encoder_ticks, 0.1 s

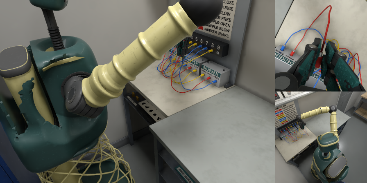R joints 137 30 55 108 -53 -74 40, 662 -67 1108, -1 0 -100, -33 94 0, 12. Torso joints 578. Base. Camera -24 -911 1585, 35 75 -56, 88 -47 -9
3608,2389,2675,3273,1449,1207,2505,12,578,0,0,2048

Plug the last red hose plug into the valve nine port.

3593,2384,2636,3210,1444,1208,2555,0,578,0,0,2048
